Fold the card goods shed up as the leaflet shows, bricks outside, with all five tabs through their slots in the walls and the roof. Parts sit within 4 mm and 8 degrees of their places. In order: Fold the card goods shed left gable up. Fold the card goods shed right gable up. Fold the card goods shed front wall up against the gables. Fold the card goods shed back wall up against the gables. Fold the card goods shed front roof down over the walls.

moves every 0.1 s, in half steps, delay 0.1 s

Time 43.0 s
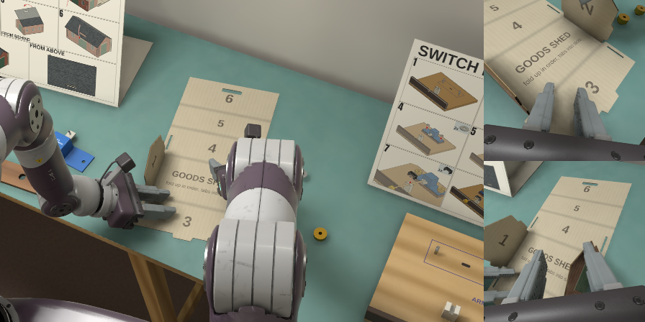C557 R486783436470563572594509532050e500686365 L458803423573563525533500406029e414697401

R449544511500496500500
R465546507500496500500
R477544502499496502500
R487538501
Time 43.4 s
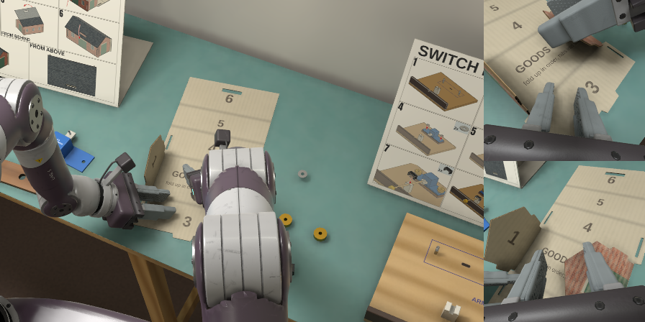C557 R474792439468563571593508535050e493695368 L458803423573563525533500406029e414697401

R496530501
R500516500
R501506498500500500500
hold
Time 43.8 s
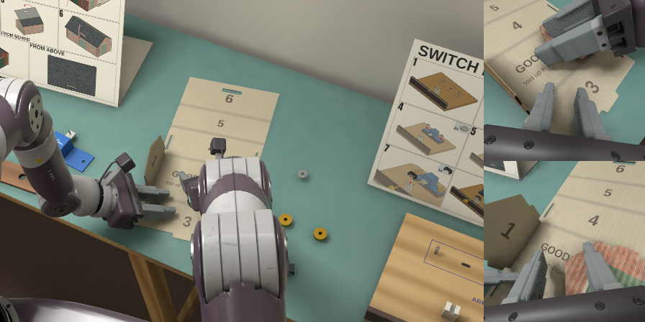C557 R472797439467562571593509536050e492700368 L458803423573564526533500406029e414697401

hold
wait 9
R501504498
R504490499
R511472499
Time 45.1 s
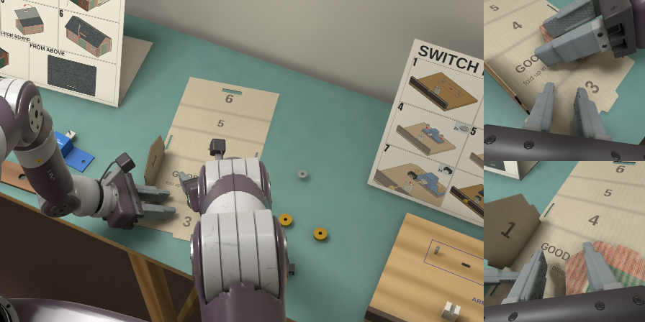C557 R472797439467562571593508536050e492700368 L458803423573564526533500406029e414697401

R523452498500502500500
R537444496500504500500
R552446492500506500500
R563458489
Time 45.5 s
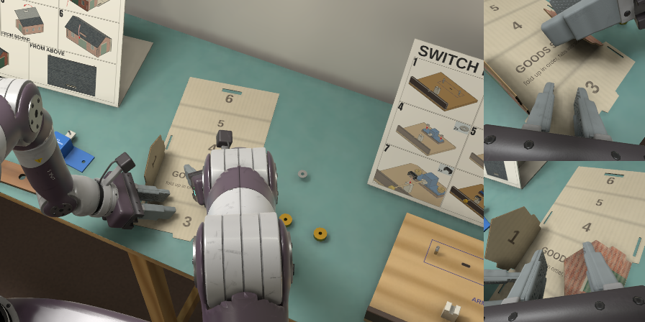C557 R477789438468562571594508534050e495692367 L458803423573563525533500406029e414697401

R570474487499504502500
R570490487499504502500
R560502488499504504500
R546506492498504508500
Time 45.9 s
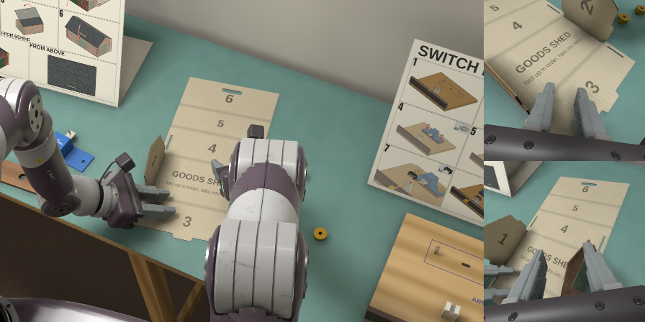C557 R491783435470562572595509531050e504685365 L458803423573564525533500406029e414697401

R526504495
R509502498
hold
hold
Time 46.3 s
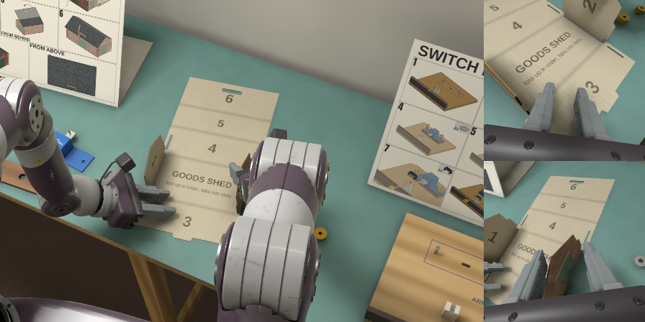C557 R497784433469562572595513530050e509686365 L458803423573564525533500406029e414697401

R498482501 L497510487498506506500
R495466503498498499497 L495498482498514508506
R486454506499494498500 L492482477497522510500
R475452507499488496500 L490468476502528509511
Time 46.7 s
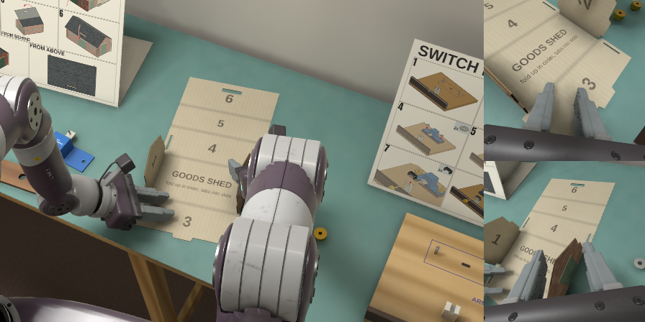C557 R497780434469562572595513530050e508682364 L457802421573565521528500404031e413696401

R464468511498480491495 L488472476504532509500
R457486513497472489489 L491486481504534507506
R451496517495470488500 L494498486506534508500
R453500520495470488494 L495502488506534508505
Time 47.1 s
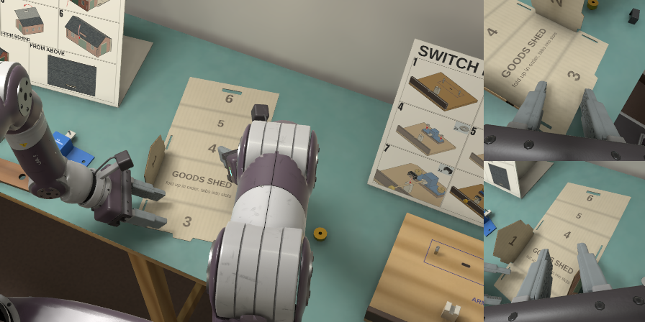C557 R490773437464565566590507542036e505676365 L455798417572569507507503400048e412689401

R453502518497468489500 L495502488507534506500
R451504517497468489492 L493502488507534506506
R453510520495468488500 L492502485506534508500
R457516521494468490491 L494502486506532508506
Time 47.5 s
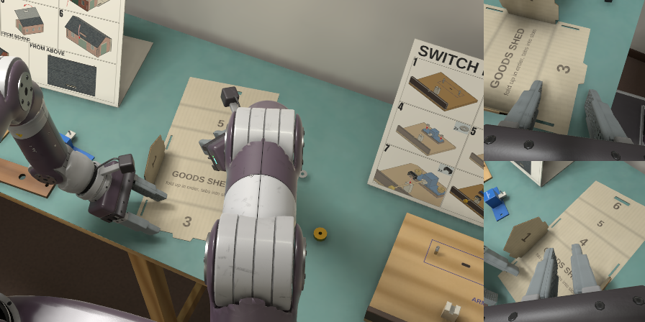C557 R479774441456571555579501562022e501677370 L454798415568573493482508402059e412689403

R461522522494468492500 L494504490507532506500
R462526525494470492495 L494504492505530505500
R464532523494470492500 L497504497505522505500
R469542520496472493494 L500504500503514503500
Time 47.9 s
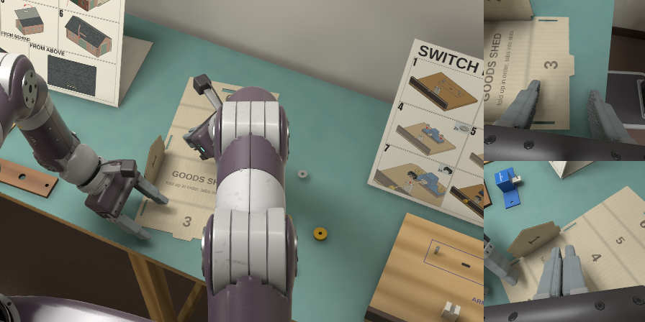C557 R470779447450577540562500578006e497684377 L452799413561577481459510409065e414688404

R477560514497476495500
R485572508499482498500
R491564502499488498500
R496544499501492498500
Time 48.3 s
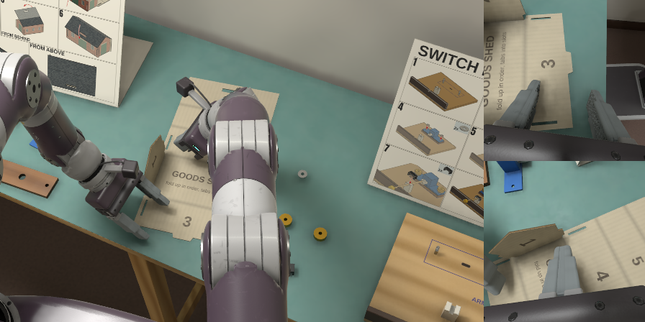C557 R465791451448581528547501588000e495701381 L452800413559578478453511412065e415689404

R501522498
R501506498
hold
hold
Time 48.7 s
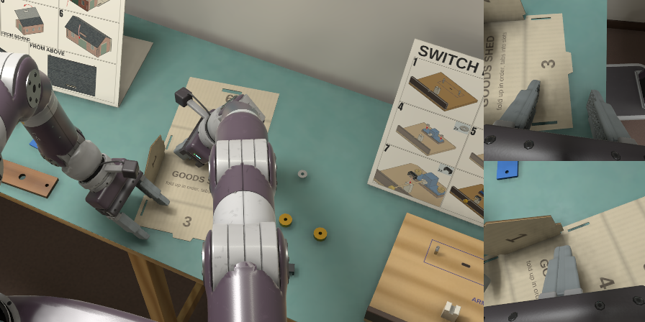C557 R464797452447581526544500590000e495710381 L452800413559578478453511412065e415689404

hold
hold
R502498494
R502496492 L503498497
hold
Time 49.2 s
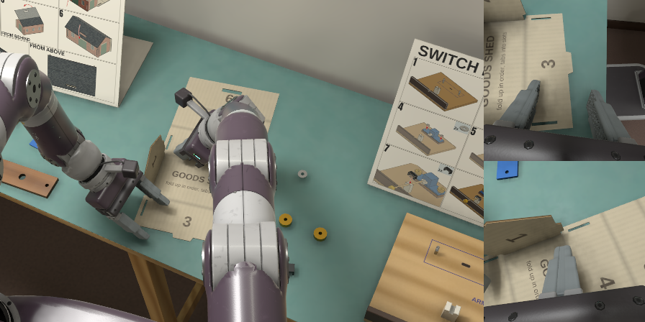C557 R464798451447581526544500590000e495710381 L452800413559578478453511412065e415689404

hold
hold
R502512499 L500508500
R504526501 L501516502
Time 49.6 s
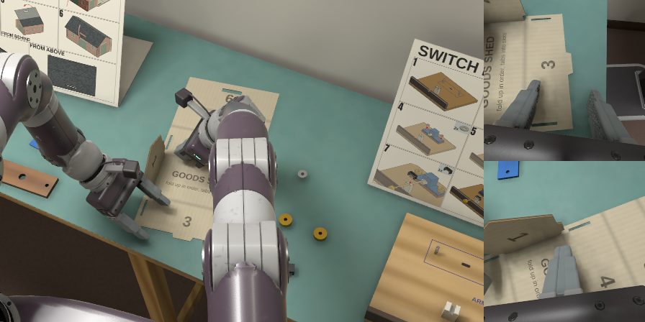C557 R464797451447581526544500590000e495709381 L452800413559578478453511412065e415689404

R504528499 L501516504
R503522497 L503510505
R501514496 L502506507
L503504511
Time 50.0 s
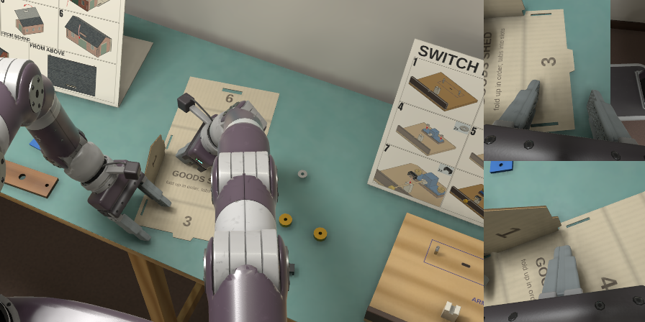C557 R465801452447581526544499590000e495715380 L452802414559577478453510412065e415692405

L506498516
L507490519
L509484513
L509480513
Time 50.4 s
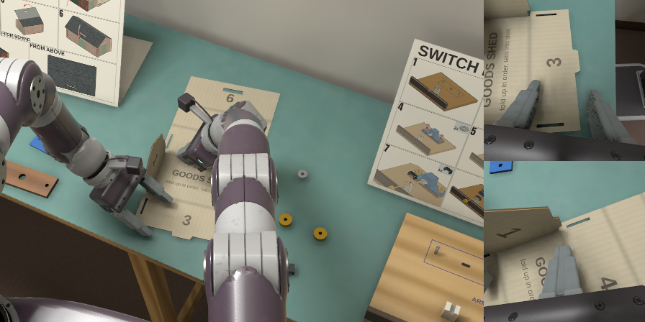C557 R465801452447581526544500590000e495716380 L453801416559578478453510412064e415692405

L508480515
L506482514
L504488509500500500503
hold
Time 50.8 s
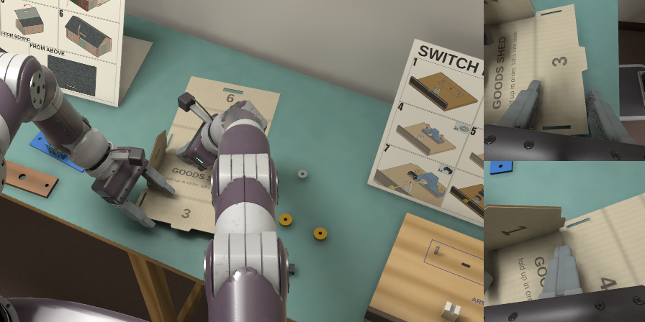C557 R465801452447580527544500590000e495716380 L454798418559578478453511412064e416690405

hold
L501498502500500500487
hold
hold
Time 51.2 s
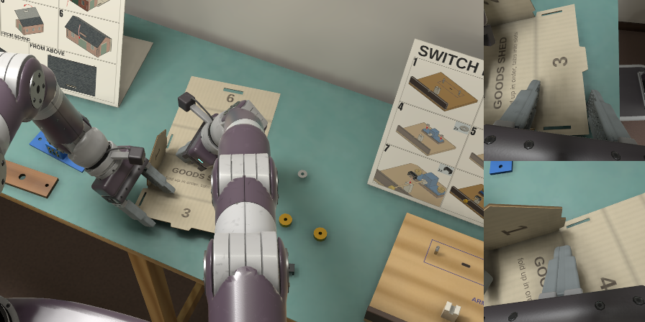C557 R465801452447580527544499590000e495716380 L454798418559578478454511412054e416689405

R498514491498500499500
L503496505502498499496
L509490507504488493500
L514482510506474487500
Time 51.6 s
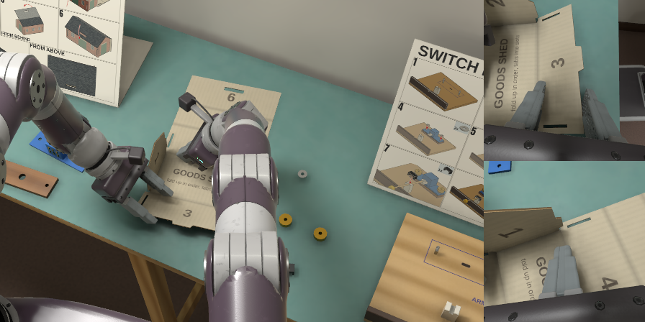C557 R465801453447580527544499590000e495716380 L455798419560577479455511411051e416689405

L520474516506468485500
L525470524506468487494
L523472527499482496500
L521478529489496503489
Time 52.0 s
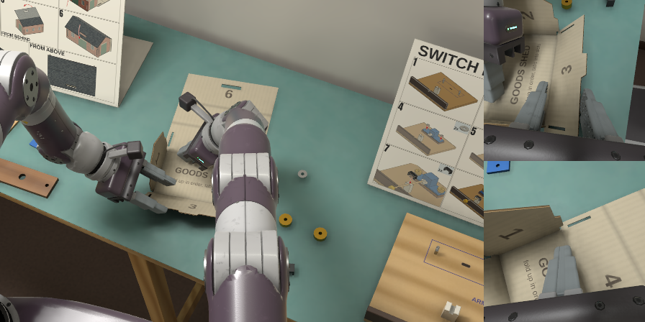C557 R466801453447580527544499590000e496716380 L458793422569572495476517405045e415686403

L516486525484500504500
L509492519484500504489
L506496514484500504500
L504498514486500504490
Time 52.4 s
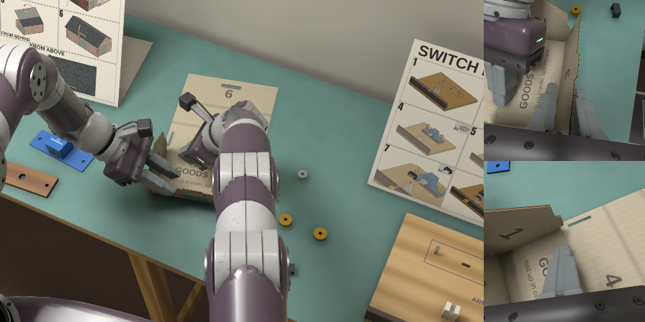C557 R466801453447580527544499590000e495716380 L461790427566574487475505403024e417685404

L504498509
L504500509
L503500511500500500500
L504500514
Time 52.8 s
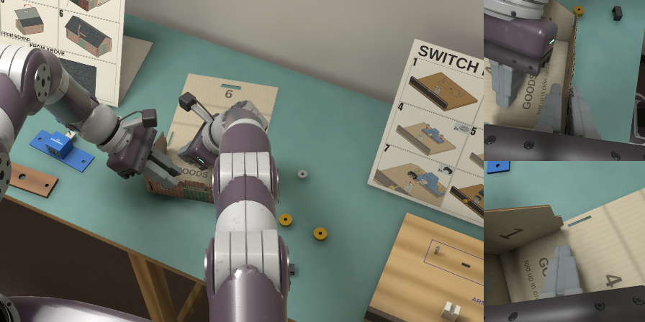C557 R466801453447580527544499590000e495716380 L462790429565574483475500403014e418687406

L503500511
L501500504501500498507
L498500491
L494500476501504498500
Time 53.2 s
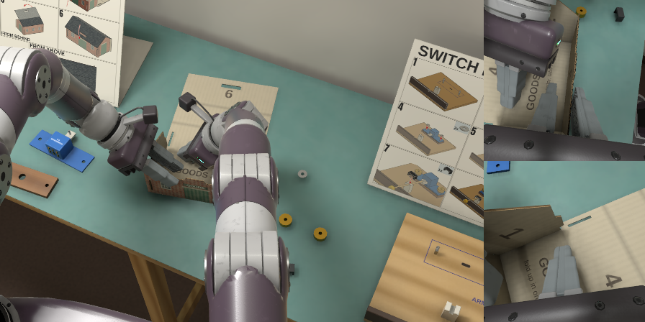C557 R466801453447580527544499590000e495716380 L462790431566573483475500403023e418688406

L493496479
L498496491
hold
hold
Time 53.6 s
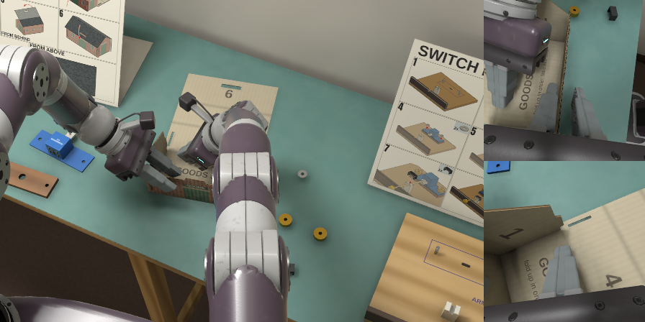C557 R466801453447580527544499590000e495716380 L461790428566573482473500404023e418687406

R498498491498498499510 L505500497500498500500
R504478493498498499524 L511500497500496500496
R513444499499500502500 L520498495500496500500
R524418503501502502493 L529496492500496500500
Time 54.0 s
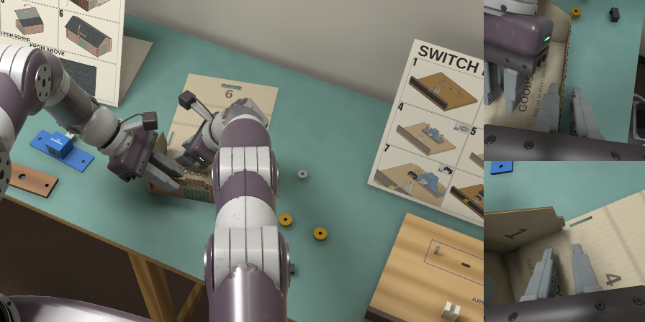C557 R466799452447581526544500590024e496713381 L463791428566573483475500403019e418687405

R540410499503506505500 L547498486
R554414494502510507492 L563498483502498501500
R566426494504516509500 L569502482
R575438498504518509500 L565506483
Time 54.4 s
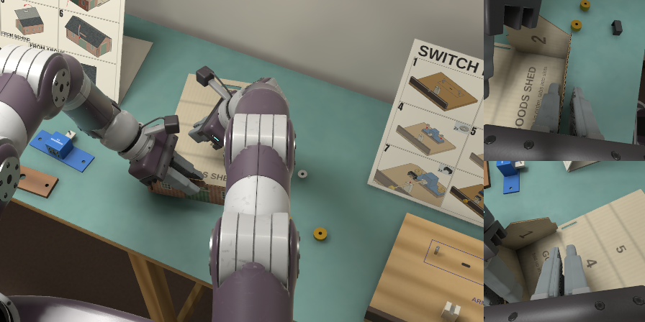C557 R475781453446578531549499587009e501695381 L474790425566573484477500403019e425686404

R586452506504520507500 L547508486
R592462512503524505491 L530506490501500498482
R594472512503524505500 L514504494
R592480513505522505500
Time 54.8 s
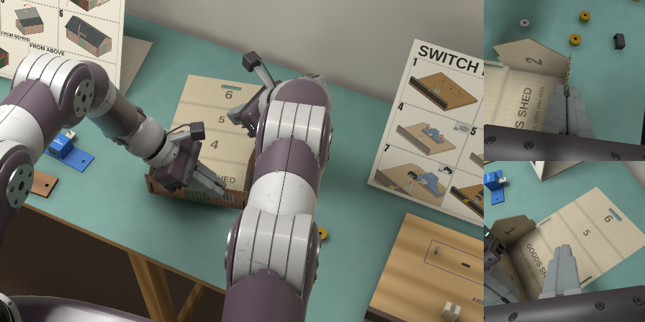C557 R494772454448574542563500578000e511686378 L483792423566573484477500403006e432688402

R587502514505520505500
R579528514507514506500
R563554512507510506500
R547570509505506504500 L501500498
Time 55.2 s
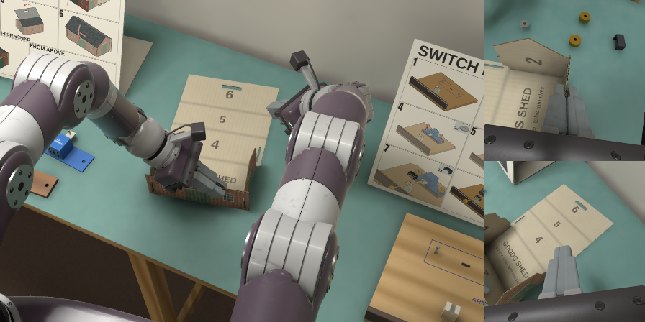C557 R512774458450570551572500570000e521691376 L483792423566573485477500403006e433688402

R524584503 L499492498
R508586500502502501500 L499482498
R499570498 L499468498
R497548497 L499456498500500500500
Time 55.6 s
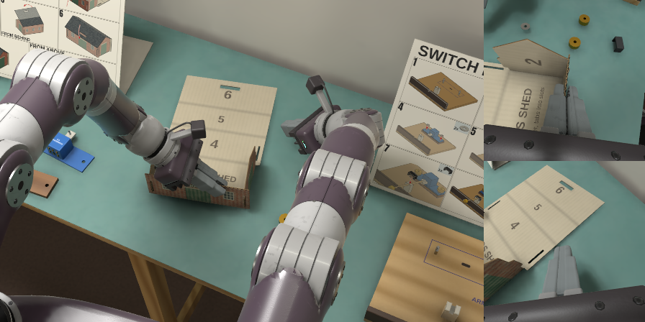C557 R517792459449568553573501568000e524711376 L483790423566573485477500403006e432687401

R497524497 L497452497
L497454497
R497498497 L499464498
L501474498
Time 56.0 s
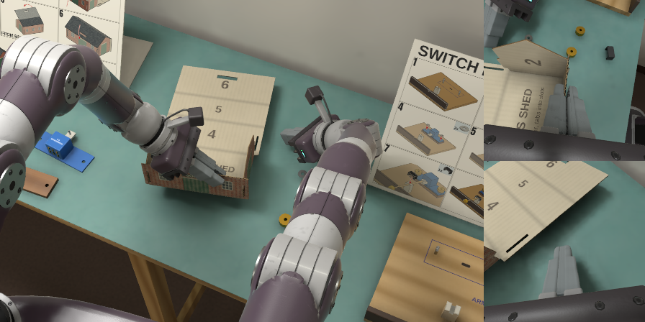C557 R517797459450568553573501568000e524720374 L483780423566573485477501403006e432679400

L500486500
hold
L499498498
hold
hold
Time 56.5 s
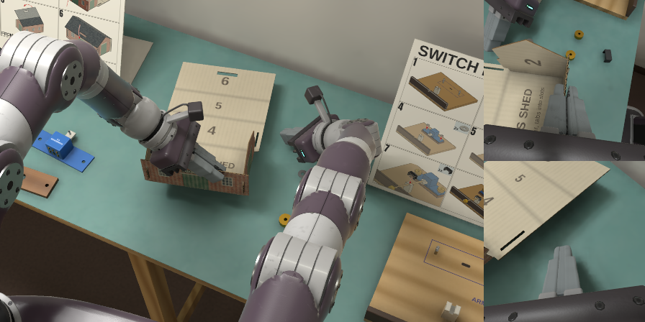C557 R517797459450568553573500568000e524719374 L483778423566573484477500403006e431676399

hold
hold
R497498497 L496498499
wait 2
R497496495
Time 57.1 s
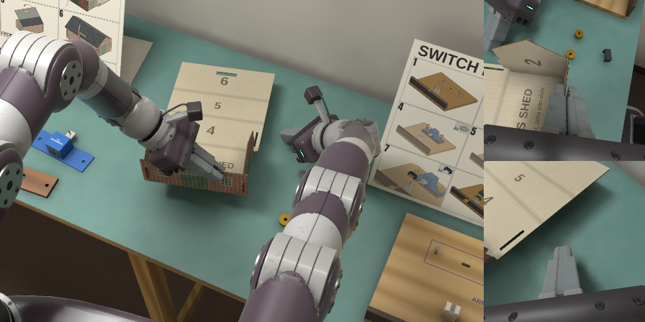C557 R516797459450568553573500568000e524719374 L483778423566573484477500403006e431676399

hold
R492500498
R481508503501496498500
R471512506501494498500
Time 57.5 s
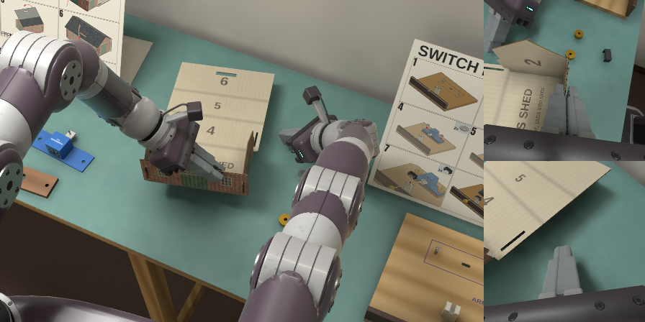C557 R515797459450568553573500568000e523719375 L483778423566573484477500403006e431676399

R463508512e476556489
R465502513e474552489
R470498510502500501500
R480496505 L499504498
